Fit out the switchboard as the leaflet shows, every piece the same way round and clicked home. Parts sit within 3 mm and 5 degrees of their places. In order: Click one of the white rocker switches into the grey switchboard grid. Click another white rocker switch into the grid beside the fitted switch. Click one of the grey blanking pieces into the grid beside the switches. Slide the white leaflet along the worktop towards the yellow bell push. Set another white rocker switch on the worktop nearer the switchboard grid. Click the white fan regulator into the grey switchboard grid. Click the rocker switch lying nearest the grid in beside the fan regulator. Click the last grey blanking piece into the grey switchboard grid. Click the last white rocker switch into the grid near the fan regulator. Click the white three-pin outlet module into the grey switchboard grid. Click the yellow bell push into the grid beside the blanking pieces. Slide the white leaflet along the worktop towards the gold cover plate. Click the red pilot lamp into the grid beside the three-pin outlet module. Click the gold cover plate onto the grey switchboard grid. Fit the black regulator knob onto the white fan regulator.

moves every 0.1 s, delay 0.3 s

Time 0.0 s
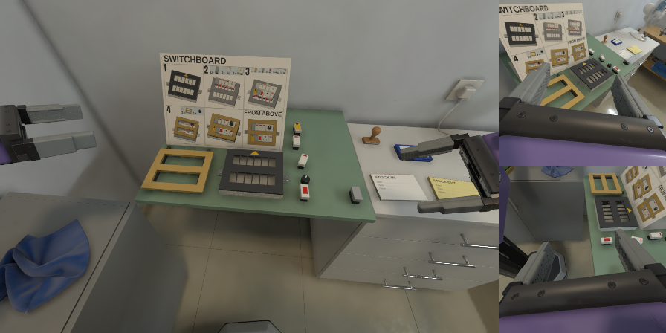C548 R572577309415551517508481598094e632584225 L428562331575529559562498421094e368589229

hold
B504500503
B514500510
B529501520
B542501530
R498502507 L498503507 B553502537
L498502504 B560502542
B563503545
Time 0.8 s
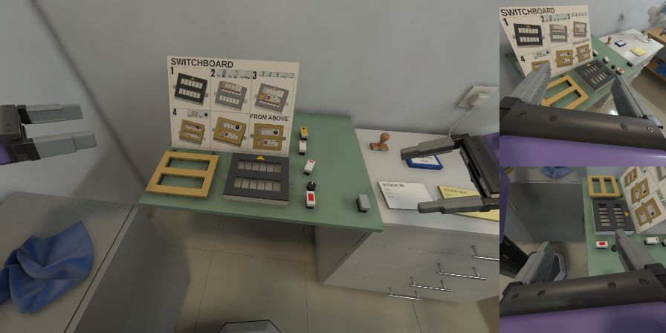C548 R572577310415550517508480598094e632585223 L428562332575529559562498422094e367589231

B563502544
B559502540
B551502535
B540501529
B527501518
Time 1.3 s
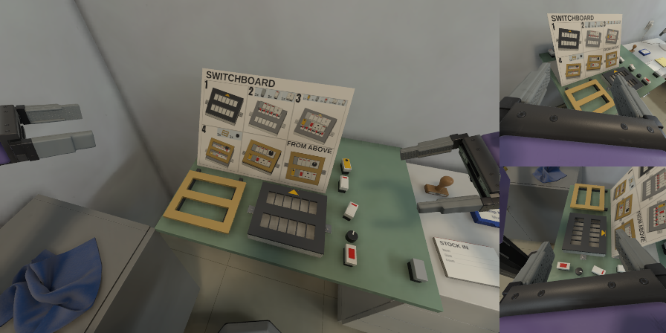C548 R572577309415551517508481598094e633584220 L428562331575529559562498422094e368589228

R501498495 L501498496 B513500507
B503500495
B499500479
L502499498 B499500462
R501501500 B499500448
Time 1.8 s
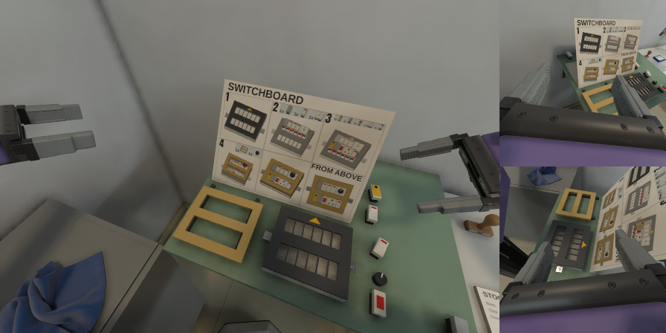C548 R572577309416551516508481598094e633584224 L428562331576530558562497421094e368589228

R501501501 L502501503 B500500437
B500500430
B500500427
R501500499 B500500428
B500500433
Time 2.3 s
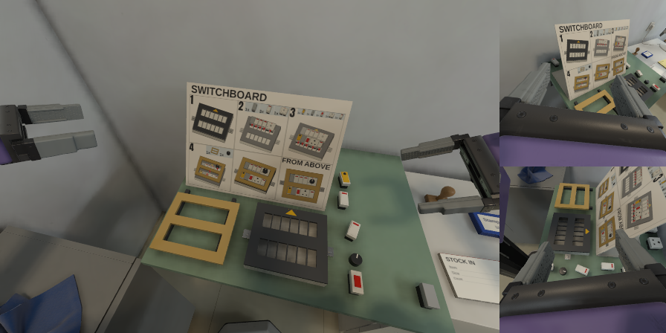C548 R572577309415551517508481598094e632584228 L429562332576529559562497421094e367588226

B500500442
B500500455
B500500470
R499499500 L498500499 B500500486
R498499501
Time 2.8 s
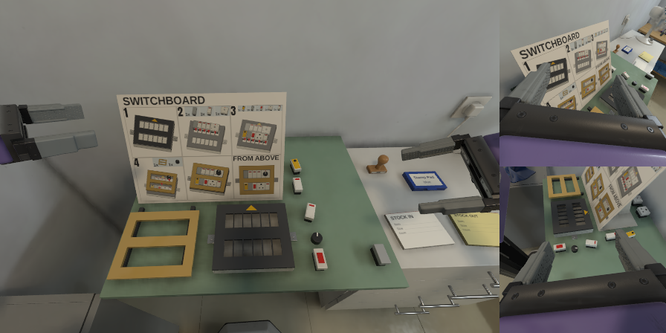C548 R572577309415551517508481598094e632584227 L429562332575530559562498421094e367588227

hold
hold
hold
hold
hold
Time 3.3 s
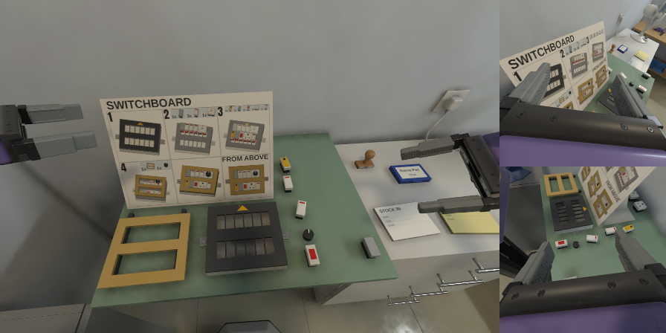C548 R572577309415551517508481598094e633584225 L428562332575529559562498421094e368589230

R498498500500500501500
R495493502502498504500
R490485503504497508500
R484476506506495514500
R480466509508494519500e503495510
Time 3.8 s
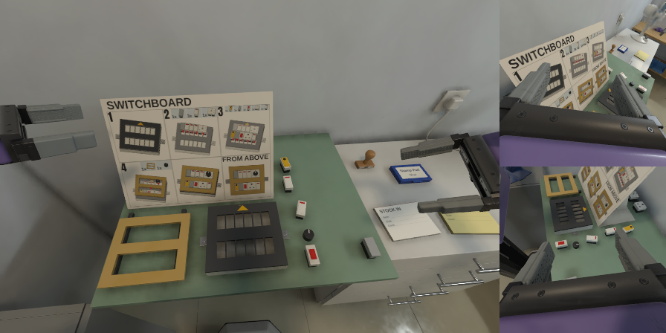C548 R572577309415550517508481598094e632584225 L428562332575529559562498422094e368589230

R478456513511494525500e503493513
R478446518513496529500e503492516
R481438524513499533500e503492519
R487433533513504536500e502492523
R495432543511509537500e502490524
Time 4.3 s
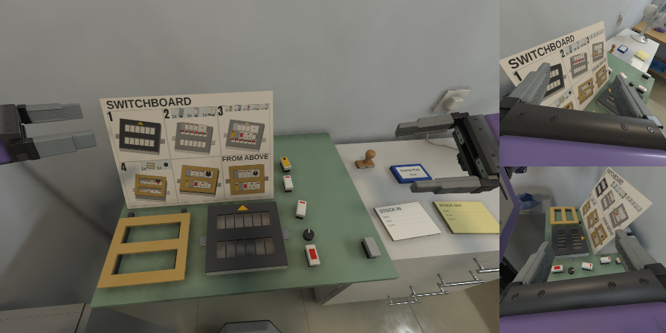C548 R565565312406530514506473596094e633582229 L428562332575529559562498422094e367588230

R504435554509516537500
R512444565505522534500
R518458576499527530500
R522475585493531524500
R523497590486534516500
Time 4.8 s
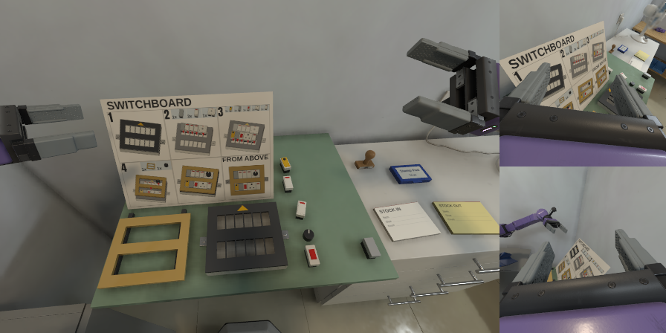C548 R561535330407472524533464587094e634578239 L428562332575529559562498422094e368589229

R520518590480534508500
R515539585474531499500
R509556575470527492500
R502569561468521486500
R495576545466514483500
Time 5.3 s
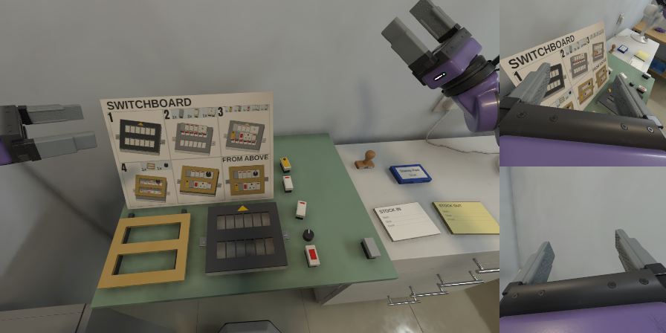C548 R570530367438457566576489564094e633571252 L428562332575529559562498422094e368589229

R490577530466507481500
R485574515468500480500
R481568503470494481500
R479559494473491483500
R479549488477489486500
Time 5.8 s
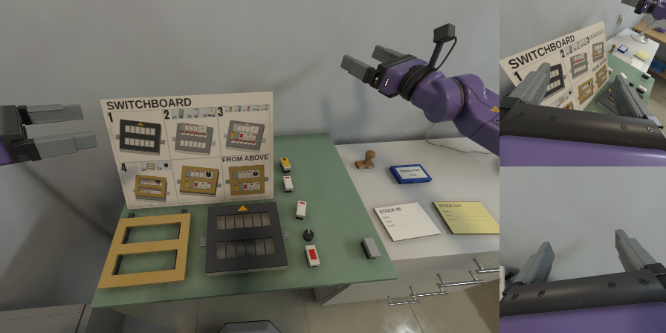C548 R569560389454506588588497547094e630564264 L428562332575529559562498422094e368589229

R481540485481489488500e491489512
R484530484485489491500e492490510
R488520487488491494500
R492512490492494497500
R495507494
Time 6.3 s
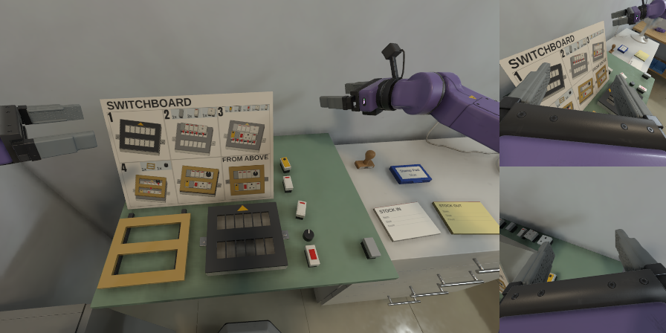C548 R560583386448547572580497560094e625559271 L428562332575529559562498422094e367589229

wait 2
R500500500
hold
R500500500500499499496
R496505495499496498500
R488513487498490495496
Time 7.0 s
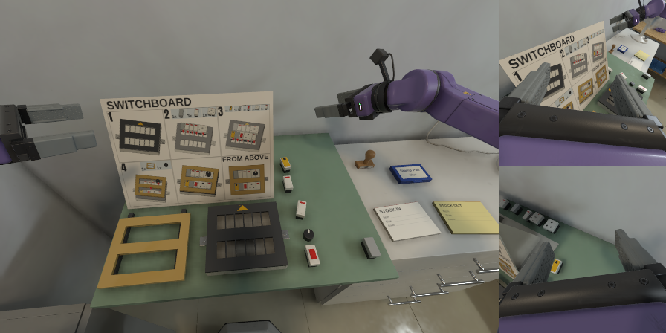C548 R557587383446555563576500565094e624556273 L428562332575529559562498421094e367589230

R482520480497485493500
R479523477497482491497
R478524476496481491500
R478524475496481491496
R479524475496481491500
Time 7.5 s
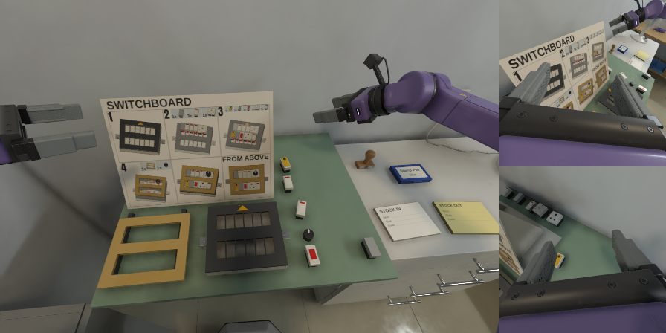C548 R554591380443559557569498572086e624557274 L428562332575529559562498421094e367588230

R480524475496481491496
R480524476496481491500
R480524476496481491496
R480523476496481491500
R480523475496481490496
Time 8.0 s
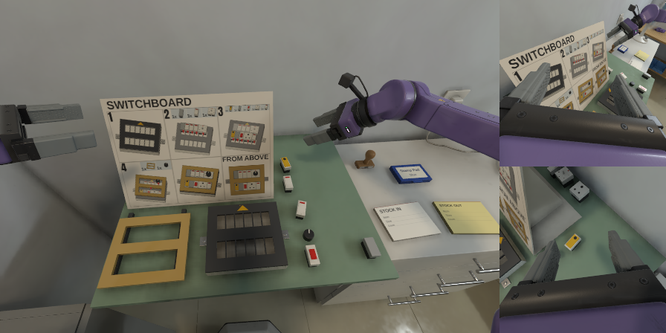C548 R544601369438570536546494589075e621557277 L428562332575529559562498422094e368588230

R480524475496481490500
R481524475496481491496
R482523476496481491500
R482523476496481491500
R486518481497485493500
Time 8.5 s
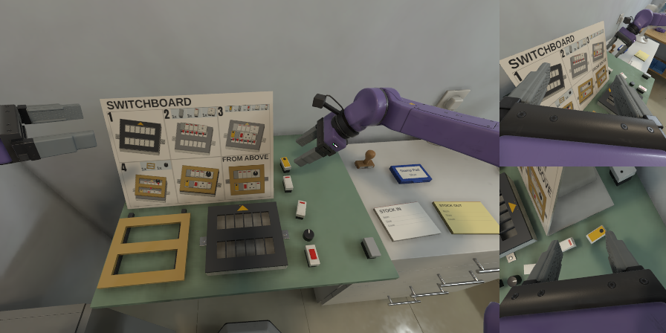C548 R535612358442580514518496598067e616555283 L428562332575529559562498422094e367588230

hold
R497503496
hold
R500500499
hold
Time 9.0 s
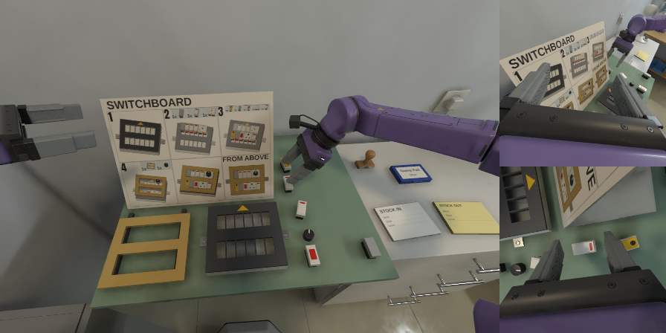C548 R529620350450586497494500600063e610554290 L428562332575529559562498422094e368588229

R500510500
R501525500
R502533500
R501530500
R501518500
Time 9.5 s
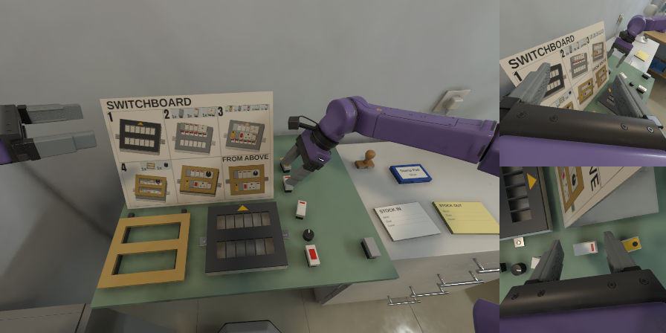C548 R528621349450587496493500600063e610555290 L428562332575529559562498421094e368589230

R500509500
hold
R500500500501500500460
R500500500501500500460
R500500500500500500460
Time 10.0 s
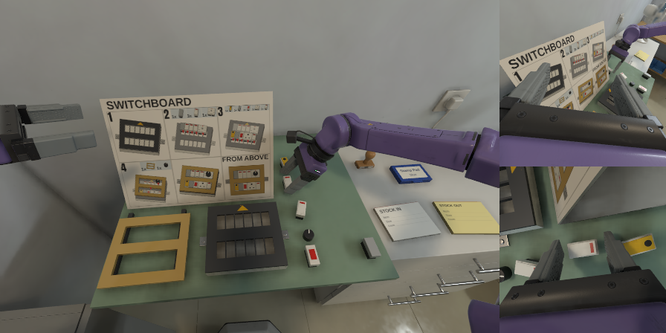C548 R529632349450587496493500600063e610559292 L428562332575529559562498422094e367588229

R500500500500500500490
R500500500500500500490
R500500500500500500490
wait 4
R500477500e500488496
R500457498
R497447487
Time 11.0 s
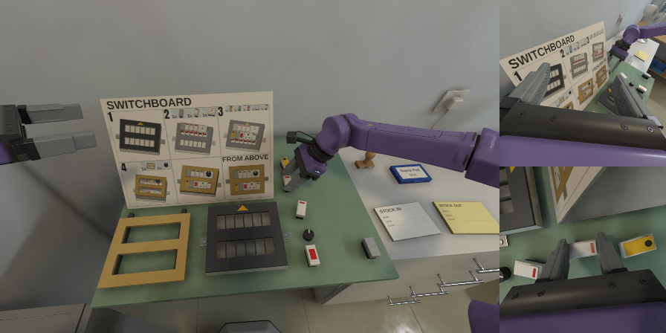C548 R529632349450587496493500600044e610559292 L428562332575529559562498421094e368588230

R491456472
R480471459
R468484453
R458493454
R450497457
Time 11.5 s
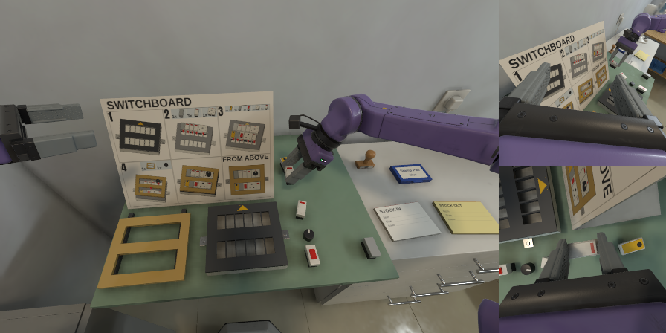C548 R527616344450587497493499600044e612552288 L428562332576529559562498421094e368588230

R446500462
R444504467500500500500
R448512472
R455520477
R471517485e475496514
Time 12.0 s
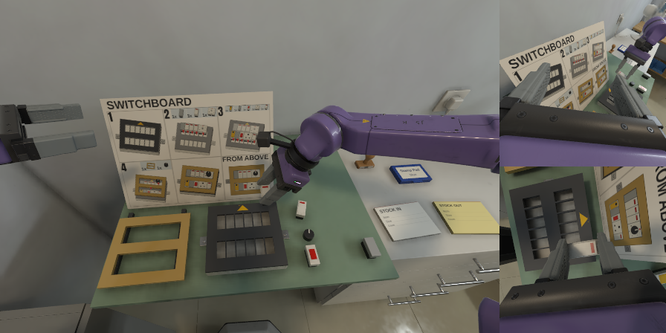C548 R507613325451587497493500600044e608547288 L428562332575529559562498421094e368588230

R486510493
hold
hold
hold
hold
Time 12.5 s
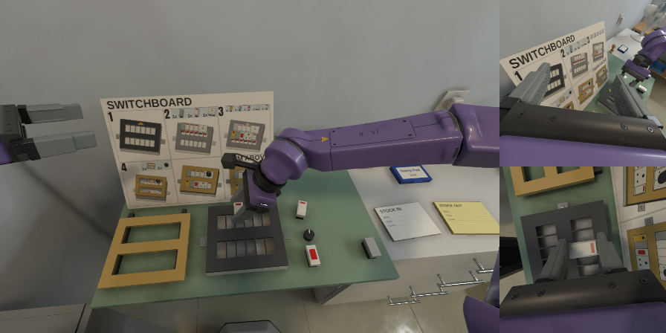C548 R493619318451587497493500600044e596543296 L428562332575529559562497422094e368588229

hold
R500505500
R500511499
R500514499
R500514499
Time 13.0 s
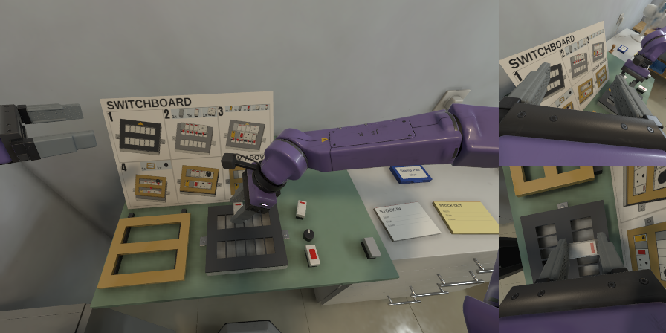C548 R493619318451587497493500600044e596543296 L428562332575529559562498421094e368588229

R500513500
R500513500
R500512500
R500512500
R500514500
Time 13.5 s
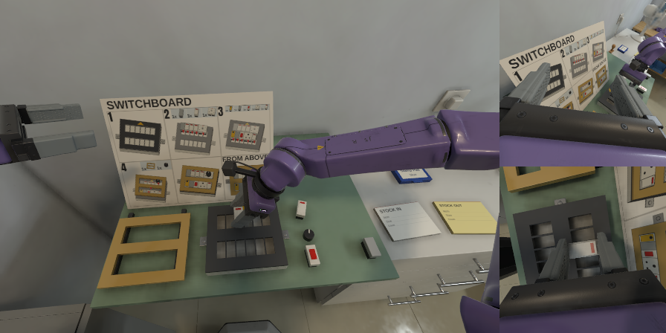C548 R493625318450587497493500600044e595545297 L428562332575529559562498422094e368588229

R500513500
hold
hold
R500504500
R500502500
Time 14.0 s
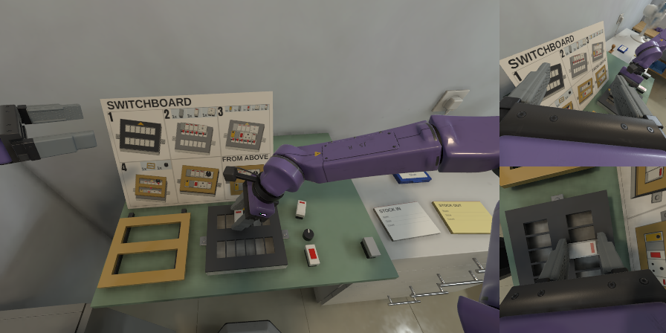C548 R493628318450587497493499600044e594547299 L428562332575529559562498422094e367589230

R500501500
hold
hold
R500500500500500500500
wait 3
R500500500500500500512
hold
hold
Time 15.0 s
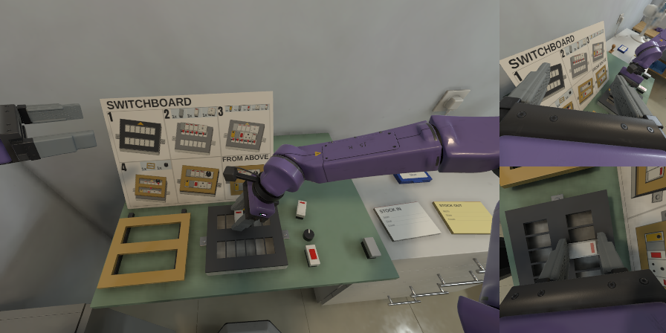C548 R493628318450587497493500600044e594547299 L428562332575529559562498421094e368588230

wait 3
R500483500
R504469501
R521470505500504500500
R540484509500509499503
R555497513500513499500
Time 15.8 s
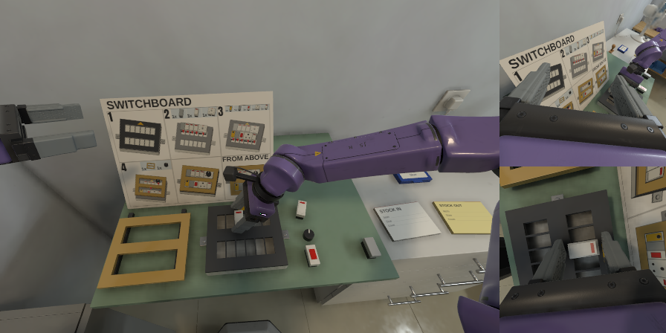C548 R493628318450587496493500600056e594547298 L428562332575529559562498421094e368588230

R561501514500514500505
R562502514500514500500
R561502514500514500507
R560502515499514499500
R557502514499514499500
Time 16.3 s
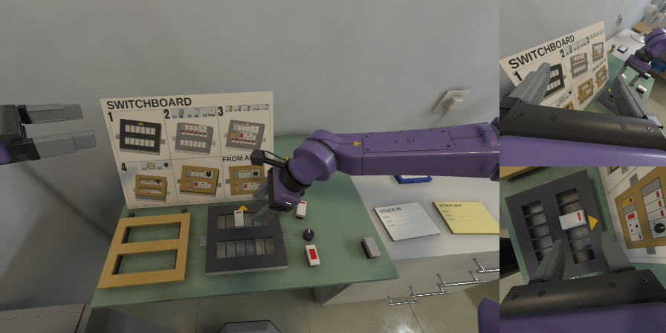C548 R509620322450587503506499600056e609546287 L428562332576529559562498421094e367589230

R541501510
R521501505500505499500
hold
hold
hold
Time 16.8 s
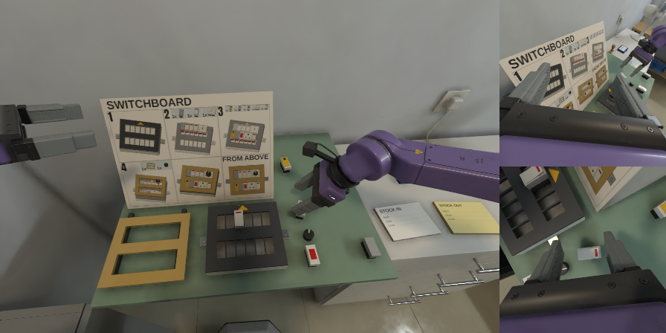C548 R534620327451586513525500597063e625555270 L428562332576529559562498421094e367589230

R501516500
R502531500500501501500
R501535500
R500526500
R500514500
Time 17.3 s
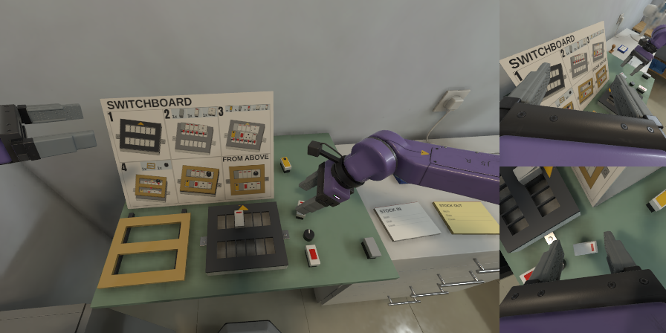C548 R535621328452587513526500596063e626556269 L428562332576529559562498421094e368588230

hold
hold
R500500500500500500460
R500500500500500500460
R500500500500500500460
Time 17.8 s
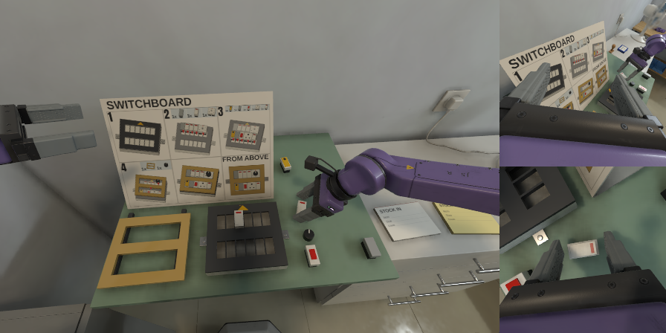C548 R535632328452587514527500596063e625558271 L428562332575529559562498422094e368588229

R500500500500500500490
R500500500500500500490
R500500500500500500490
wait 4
R500478500
R498457500500499500500
R486448497500497500500e495479497
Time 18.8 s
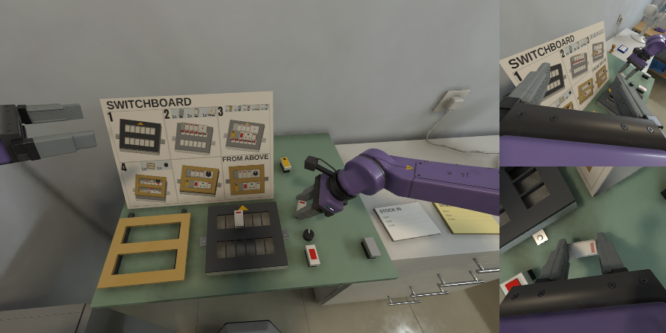C548 R535632328452587514527500596044e625558272 L428562332575529559562498421094e368588230

R471457492500494500500e484473511
R454474489500490499500e474471526
R443488488500488500500e466475536
R437497487500487500500
R436500486500487501500
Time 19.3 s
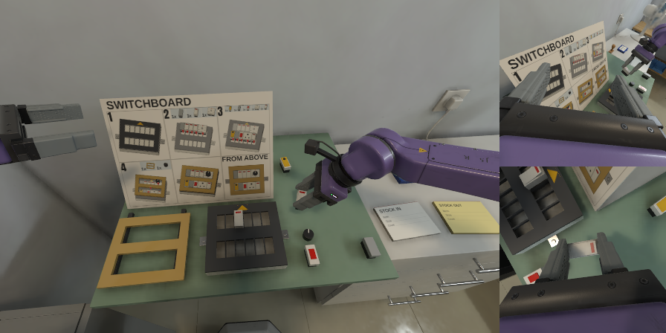C548 R533619327452586513526500597044e623552271 L428562332575529559562498421094e367588230

R436500485500487501500
R438501485500487501500
R443508487500488501500
R451516489500490501500
R468515493500493502500
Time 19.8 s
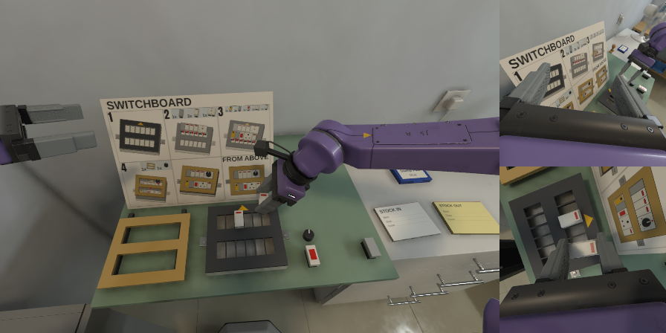C548 R505615321451587503506500600044e606543288 L428562332575530559562498422094e368589229

hold
R497502499
hold
hold
R500506500
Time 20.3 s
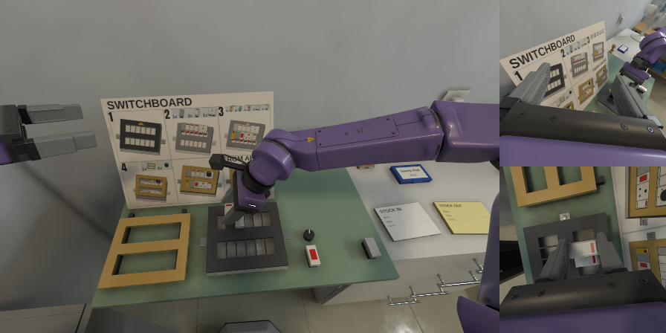C548 R487619317451587496492500600044e591543298 L428562332575529559562497422094e368588229

R500512500
R500515500500501499500
R501514500e495501502
R501513500e495500502
R500512500e497502502
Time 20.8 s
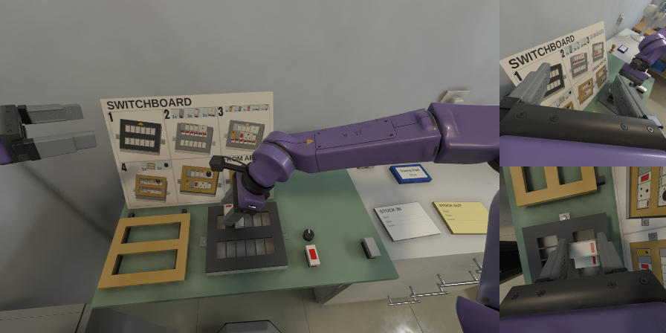C548 R487621317450587496492500600044e591544299 L428562332575529559562498422094e368589230

R500512500e497503503
R501513500e497504503
R500513500e498503503
R500512500e497504503
R500512500e497504503
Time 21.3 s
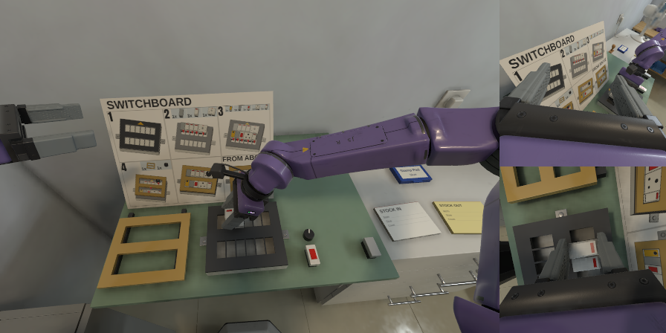C548 R487626318451587497493500600044e589545300 L428562332575529559562498422094e368588230

R500509500e498503502
R500505500e499500501
R500502500e499499500
R500501500e499498500
Re499499500
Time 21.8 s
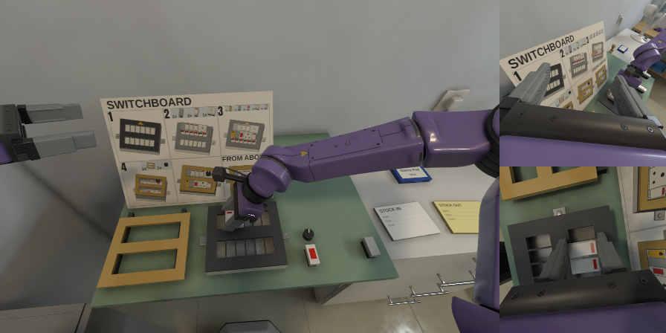C548 R487628318450587497493500600044e588546301 L428562332575529559562498421094e367588230

hold
hold
R500501500500500500512
hold
hold
hold
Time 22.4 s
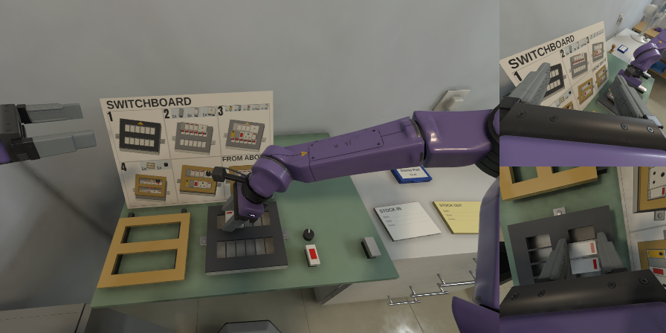C548 R487628318450587497493500600044e588546301 L428562332575529559562498421094e367588230

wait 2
R500483500
R504468499
R521469496
R542483492500500499503
R557496489e550502469
